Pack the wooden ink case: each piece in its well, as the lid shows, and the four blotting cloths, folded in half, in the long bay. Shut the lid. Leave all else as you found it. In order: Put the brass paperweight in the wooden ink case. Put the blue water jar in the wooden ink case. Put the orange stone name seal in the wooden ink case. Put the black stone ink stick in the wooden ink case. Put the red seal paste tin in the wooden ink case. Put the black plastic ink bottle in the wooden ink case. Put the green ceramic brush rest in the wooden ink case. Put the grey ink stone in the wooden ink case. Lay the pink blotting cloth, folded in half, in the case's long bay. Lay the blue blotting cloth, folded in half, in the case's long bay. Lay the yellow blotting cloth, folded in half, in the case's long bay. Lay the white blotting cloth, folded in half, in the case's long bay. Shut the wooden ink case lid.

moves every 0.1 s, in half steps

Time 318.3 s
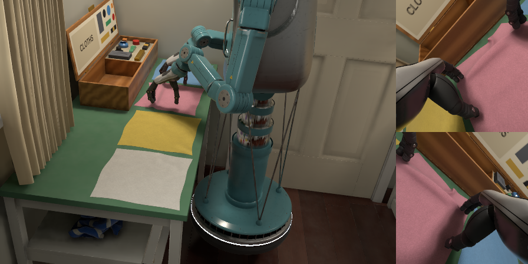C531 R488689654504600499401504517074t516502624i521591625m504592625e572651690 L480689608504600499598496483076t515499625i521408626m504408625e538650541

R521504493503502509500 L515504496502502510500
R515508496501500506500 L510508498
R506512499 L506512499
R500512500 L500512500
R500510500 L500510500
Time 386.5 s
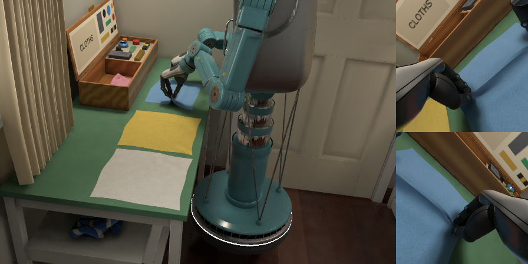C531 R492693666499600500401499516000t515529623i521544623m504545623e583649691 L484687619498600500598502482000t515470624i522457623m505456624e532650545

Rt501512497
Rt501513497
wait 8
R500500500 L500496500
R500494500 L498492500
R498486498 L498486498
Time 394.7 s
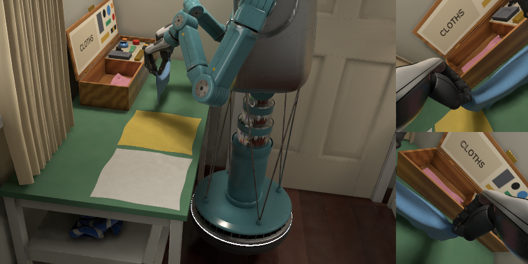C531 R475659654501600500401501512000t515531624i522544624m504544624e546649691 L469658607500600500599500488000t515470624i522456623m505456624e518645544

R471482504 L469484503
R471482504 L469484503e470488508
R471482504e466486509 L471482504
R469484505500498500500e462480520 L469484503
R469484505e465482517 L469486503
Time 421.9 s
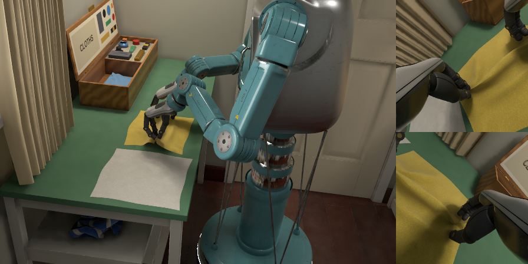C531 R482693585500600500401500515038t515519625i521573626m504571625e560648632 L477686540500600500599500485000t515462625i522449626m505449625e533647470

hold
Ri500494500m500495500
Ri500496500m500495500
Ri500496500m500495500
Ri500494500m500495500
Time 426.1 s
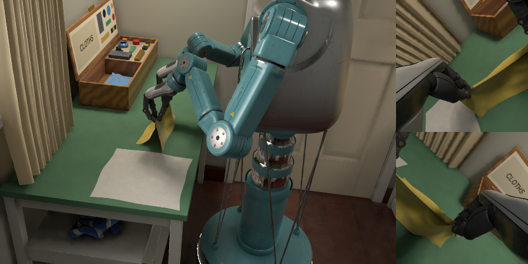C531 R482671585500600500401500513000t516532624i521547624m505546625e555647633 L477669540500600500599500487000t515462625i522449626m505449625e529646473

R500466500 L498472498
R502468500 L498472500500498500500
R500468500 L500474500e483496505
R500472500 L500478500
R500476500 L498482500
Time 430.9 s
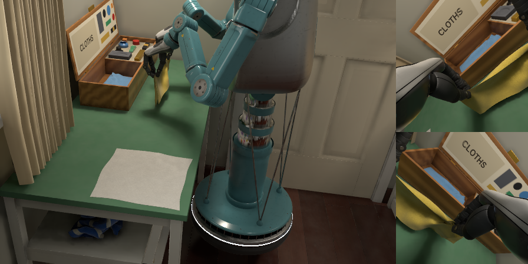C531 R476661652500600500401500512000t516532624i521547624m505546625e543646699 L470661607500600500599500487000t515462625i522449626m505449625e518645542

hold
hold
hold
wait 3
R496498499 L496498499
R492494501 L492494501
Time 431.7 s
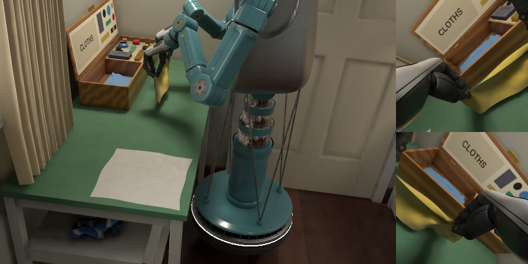C531 R475661652500600500401500512000t516532624i521547624m505546625e543646699 L470661607500600500599500487000t515462625i522449626m505449625e517644542

R488490502 L488490502
R484486501 L484488501
R477484503 L478484501
R475482502 L473482502
R473480504 L473482502
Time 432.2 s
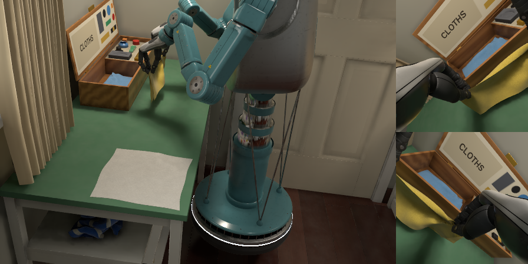C531 R471658653500600500401500512000t516532624i521547624m505546625e538645697 L465657607500600500599500487000t515462625i522449626m505449625e513643544

R473480504 L475482502
R473482504 L473482502
R473484502 L473484502
R473486504 L471486502
R473488504 L471490502
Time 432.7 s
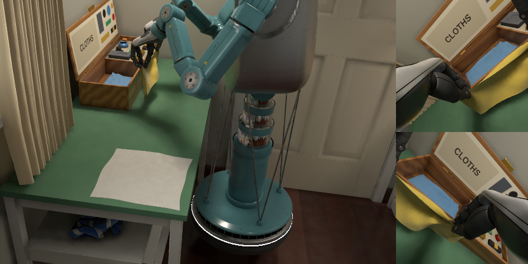C531 R463653654500600500401500512000t516532624i521547624m505546625e532642696 L458653608500600500599500488000t515462625i522449626m505449625e508641546

R471492504 L471492504
R471494504500500502500 L471496504500500502500
R469498505 L469498503
R469500505501500504500 L471500504501500504500
R469502505 L469502503
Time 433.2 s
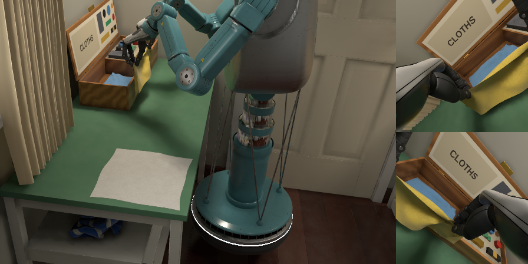C531 R455652655498600500401498512000t516532624i521547624m505546625e527640695 L450652609499600500599502487000t515462625i522449626m505449625e505639548

R469504505501500504500 L469504503499500504500
R469506505 L469506503
R471508504499500504500 L471508504501500504500
R473510504 L473510502
R473514504499500504500 L475512502
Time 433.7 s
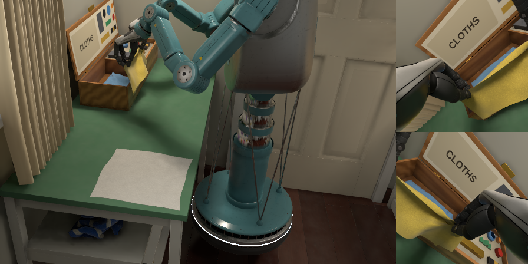C531 R447654656496600500401496512000t516532624i521547624m505546625e525639694 L442654609496600501599504488000t515462625i522449626m505449625e503637549

R475516504 L475514504500500502500
R477518503502500502500 L477518503499500504500
R479520503 L480522501
R482524501 L482524501
R483528503500500502500 L483526503502500502500
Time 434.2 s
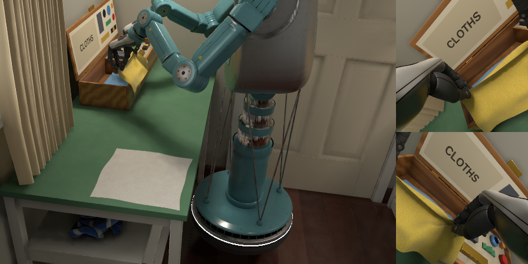C531 R441659656495600501401494512000t516532624i521547624m505546625e524638693 L436659610494600500599506488000t515462625i522449626m505449625e502637550

R485528504 L486528502e501500496
R485528504500500502500 L486530502
R486530502 L484528501
R486530502500500502500e499498504 L486528502500500502500
R486528502e494492513 L486528502
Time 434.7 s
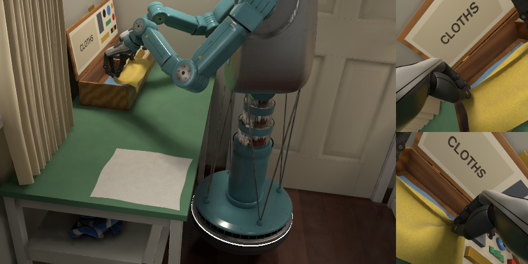C531 R437667657493600501401493512000t516532624i521547624m505546625e524638693 L432666611493600501599507488000t515462625i522449626m505449625e503637550

R483528503e491490517 L486528502
R483528503500500502500e493494509 L484528501502500502500
R484528501e496498499 L484528501
R484528501502500502500 L486528502500500502500
R484528501501500504500 L484526501499500504500
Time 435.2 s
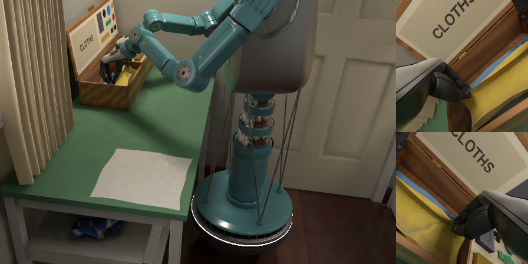C531 R433673657492600501401492512000t516532624i521547624m505546625e522637694 L428673611492600501599508488000t515462625i522449626m505449625e503638552

R483528503501500506500 L484526501501500506500
R483526503501500508500 L484526501501500506500
R483526503501500508500 L482526501501500506500
R479524503501500508500 L479524503501500508500
R477520503501500506500 L479522503501500508500
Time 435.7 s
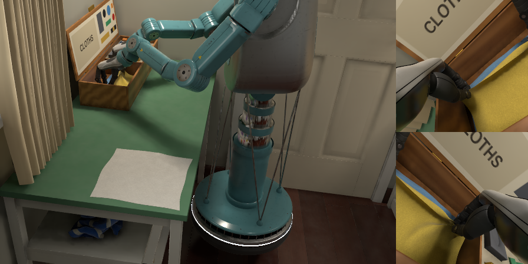C531 R428681658486599502402486512000t516532624i521547624m505546625e522638692 L423680612486599501598514488000t515462625i522449626m505449625e503638554

R475514504501500506500 L477518503501500508500
R473512504501500508500 L475514502503500507500
R475508504 L475510502501500506500
R479506503501500504500 L479506503501500506500
R486504502499500504500 L486504502
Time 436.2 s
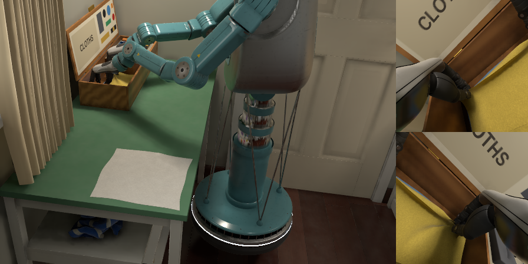C531 R421684659481598503403481512000t516532624i521547624m505546625e519636689 L417684613481598502597520488000t515462625i522449626m505449625e502637557

R491502503 L492502501
R496500501 L496500501500500502500
hold
hold
hold
Rt500512497i500494498m500498498 Lt501484494i498509496m500504498
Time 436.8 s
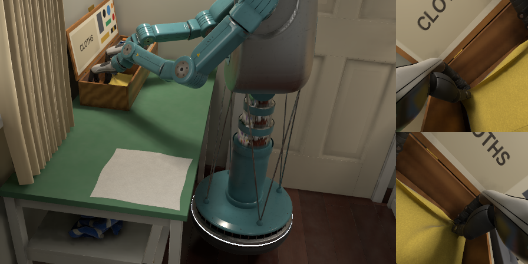C531 R420684659480598502403480512000t516532624i521547624m505546625e519636688 L415684613479598502597521488000t515462625i522449626m505449625e502637558

Rt500507498i500502500m499505499 Lt500493497i499499500m500498499
Rt499501500i500512501m499510499 Lt500503499i499494500m499491500
Rt499499500i500516501m500511499 Lt500506499i500488500m500489500
Ri500516500m500513501 Lt500506499i500486500m500490500
Ri500509500 Lt500505500i500491498m500495500
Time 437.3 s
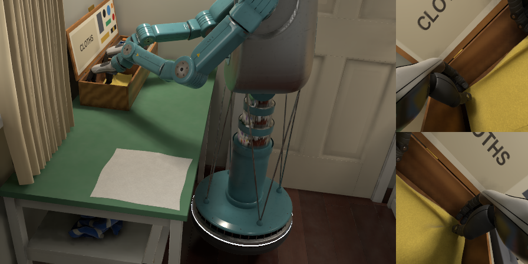C531 R420684659480598502403480512012t515532624i521560625m504558624e519636688 L415684613479598502597521488012t515467624i521442626m504439625e502637557

Ri500503500m500505501 Lt500502500i500496499m500499500
Ri500499500m500501500
hold
R502500500 L502500498
R506498499 L506500499
R508498499 L508498499
R508494499 L508494499
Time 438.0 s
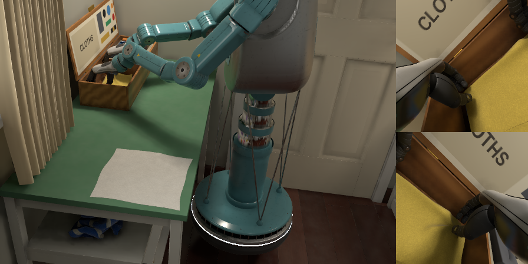C531 R421684659480598502403479512016t515531624i521562625m504562625e520636689 L416684613479598502597521488017t515469624i521438625m504438625e502638557

R508492499 L508490499
R506488499 L506488499
R504488499 L504488499
R502484500 L502484500
R500478500 L500478500
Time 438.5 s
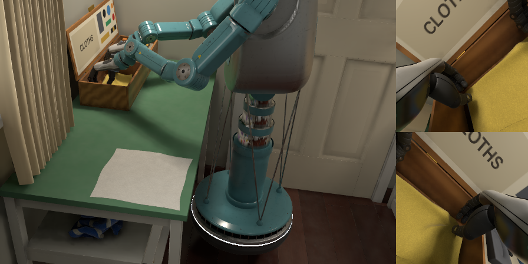C531 R422681659480598502403479512016t515531624i521562625m504562625e521637690 L418681612479598502597521488017t515469624i521438625m504438625e503638556

R500470498 L500470500
R502466498 L502466498
R504462499 L504462499500500498500e490490488
R508462499501500496500 L508462499501500496500
R510464500501498492500 L510464500499500494500
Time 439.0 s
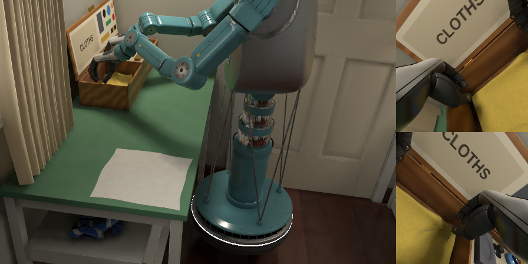C531 R423673658480598502403480512016t515531624i521562625m504562625e520636692 L418673612480598503597520488017t515469624i521438625m504438625e501636553

R512464498500498490500e488486512 L512466498498500490500
R514464498498500490500 L514464498498500488500
R519466497498500488500 L516464499498500488500
R516468499500500488500 L516468499498500488500
R514472498500500490500 L514474498500500490500
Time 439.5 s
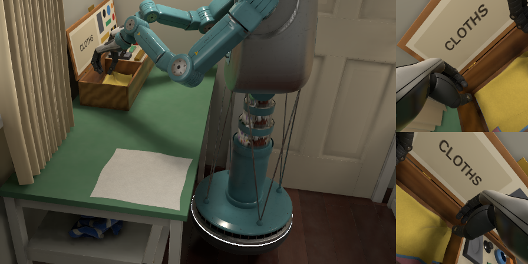C531 R428663658490599502401490512016t515531624i521562625m504562625e517633694 L423663612490600501599510488017t515469624i521438625m504438625e498634553

R510480498499500492500 L512480498499500492500
R506488499499500494500 L508486499499500494500
R504492499
L500498500
hold
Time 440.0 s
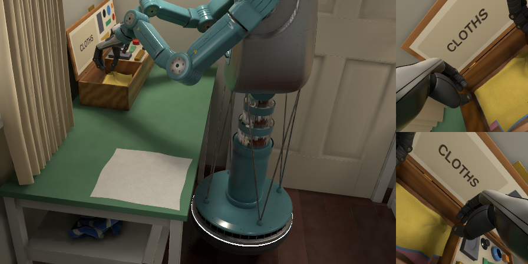C531 R430659658494600501401494512016t515531624i521562625m504562625e516632694 L425660612495600501599505488017t515469624i521438625m504438625e497633554

hold
hold
B500502500
B499508500
B497516500
B495524500
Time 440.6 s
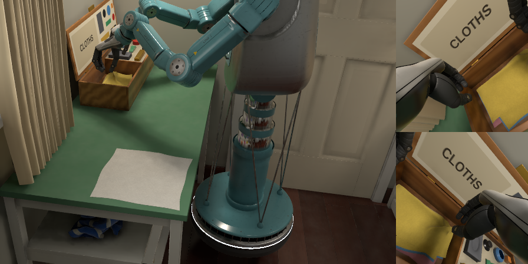C531 R430660653494600501401494512016t515531624i521562625m504562625e516632690 L425660607495600501599505488017t515469624i521438625m504438625e497633550

B494532500
B493539500
B492546500
B490551501
B489556501
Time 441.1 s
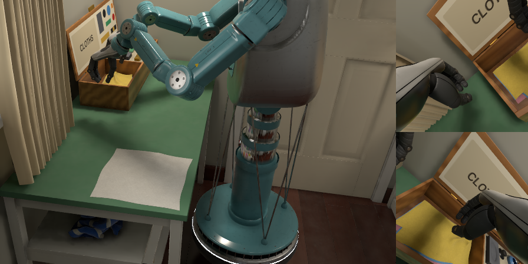C531 R431660628494600501401494512016t515531624i521562625m504562625e517632667 L426660582495600501599505488017t515469624i521438625m504438625e498633527

B489561500
B489564500
B488566500
B488567500
B488568500
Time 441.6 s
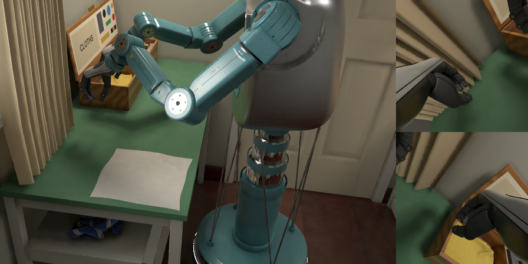C531 R432659591494600501401494512016t515531624i521562625m504562625e518632631 L428660545495600501599505488017t515469624i521438625m504438625e500633491

B488567501
B488565501
B488563500
R500500502 B489560500
B490555500
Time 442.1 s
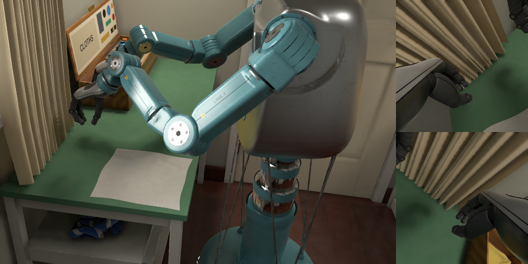C531 R434659554494600501401494511016t515531624i521562625m504562625e520632594 L429660508495600501599505488017t515469624i521438625m504438625e501633454

B491549500
B492543500
B493537501
B495530501
B496522500
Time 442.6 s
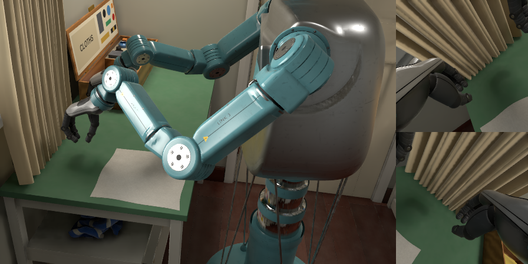C531 R434659533494600501401494511016t515531624i521562625m504562625e520632571 L430660487495600501599505488017t515469624i521438625m504438625e502633431

B497513500
B499505500
hold
hold
hold
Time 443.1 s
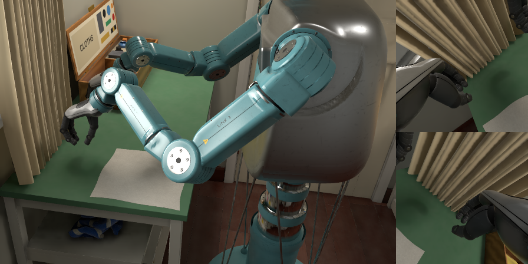C531 R434660531494600501401494511016t515531624i521562625m504562625e521632567 L430660485495600501599505488017t515469624i521438625m504438625e502633427

hold
hold
hold
R506502499t500495500i500505500m500505500 L506504499t500505500i500495500m500494500
R515506496t500489500i500511500m500511500 L513506496t500511500i500489500m500489500
R523510494500502498500t500484500i500516500m500515500 L521510493500502498500t500516500i500484500m500485500
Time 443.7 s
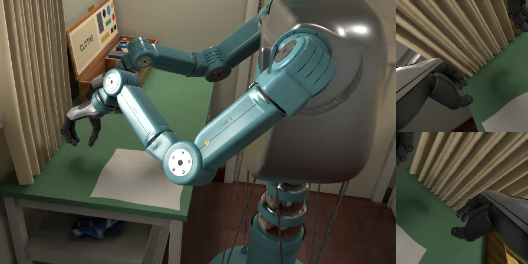C531 R437660530494600501401494511029t515525624i521569625m504569625e522633568 L432661484495600501599505488030t515476624i521431625m504430625e503634427

R531514493t500482500i500518500m500516500 L526514492t500518500i500482500m500484500
R540518490498502498500t500485500i500515500m500515500 L534520491498502498500t500515500i500486500m500486500
R546520491499502496500i500509500 L540522490498502498500
R548520489m500505500 L542522488501504496500
R549520487501504496500 L542524488
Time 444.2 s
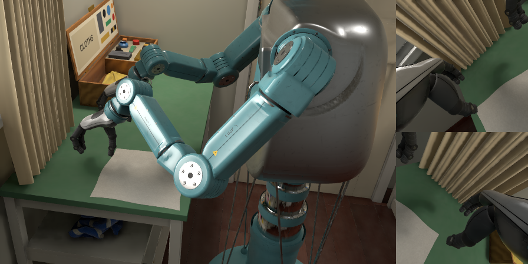C531 R448665528497600500401497513064t515507625i521586625m504586625e528637569 L442666482497600501599503486063t515493624i521414625m504414625e509638422

R548522489 L540524488498502498500
R548522489499504496500 L540524488498502498500
R546524489 L540526488499502496500
R545526487499502496500 L539528486
R545528487 L537528485500502498500
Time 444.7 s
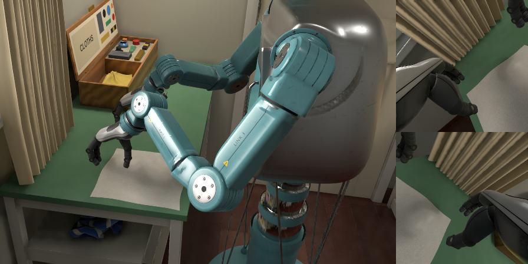C531 R459671525500600500401500516064t515507624i521586625m504586625e537642569 L451672479499600500599501484064t515493624i521414625m504414625e517642416

R543530486e530512505 L536528487
R541532484 L536532487
R539532486 L534532487
R539534486 L535534485
R537536485 L532532487e526504476
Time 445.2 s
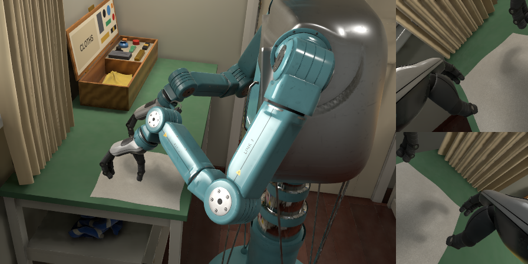C531 R471680521500600500401500516064t515507624i521586625m504586625e545646569 L462681475499600500599501484064t515493624i521414625m504414625e526644411

R533538485 L528536488
R526540488 L522536489
R517540493 L515536494
R509536497 L506532499
R502524500 L500524500
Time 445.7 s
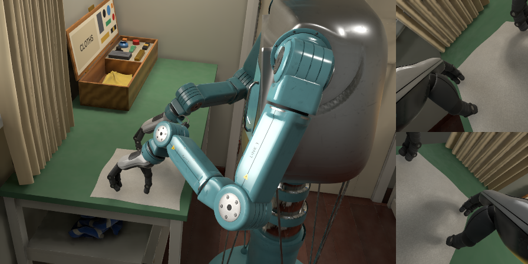C531 R476690519500600500401500516064t515507624i521586625m504586625e551648568 L466690473499600500599501484064t515493624i521414625m504414625e531645408

R500516500 L498516500
R500508500
hold
hold
R500502500 L500502500
R500508500 L500508500
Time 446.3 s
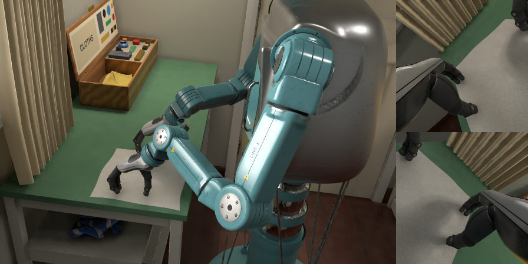C531 R476691519500600500401500516064t515507624i521586625m504586625e552648568 L465691473499600500599501484064t515493624i521414625m504414625e531646408

R500514500 L500512500
R500512500 L500512500
R500508500 L500508500
R500508500 L502508500
Lt501499500
hold
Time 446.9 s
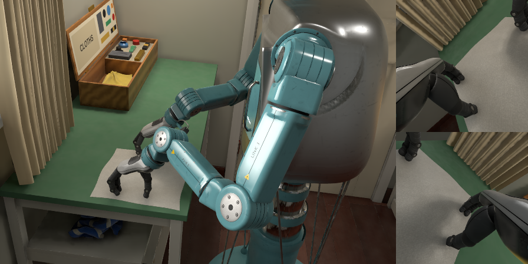C531 R476693519500600500401500516064t515507624i521586625m504586625e552648568 L465693473499600500599501484064t514493624i521414625m504414625e532646408

Rt501501500 Lm500499501
Rm500502501
R502506500 L500506500
Rt501502500
Rm501502501
Lt502498500
Lm500498500
hold
hold
R500506500500500500500 L500506500500500500500t502498501m501498501
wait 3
